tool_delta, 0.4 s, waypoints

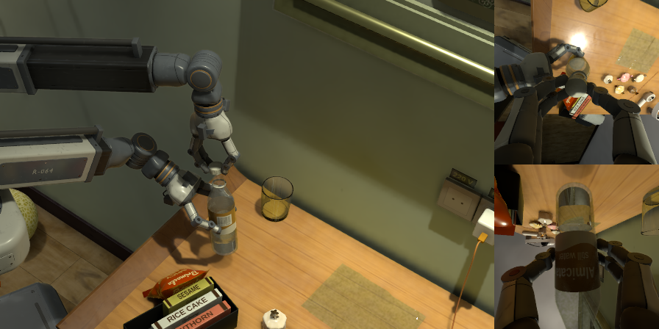R 30 1393 1192, 80 48 -37, 38 7 92, 52, tips 0 -36 145, 12 34 146, -12 33 146. L 10 1246 1214, 13 98 -13, 88 -17 -43, 23, tips 0 21 145, 12 -20 146, -12 -18 146. Camera 1537, 4 71 70, 100 -6 0

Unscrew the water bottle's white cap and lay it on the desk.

R464490555479512492485t500513497i500489498m500490498 L500500447500500500485t500482493i500516494m500512496
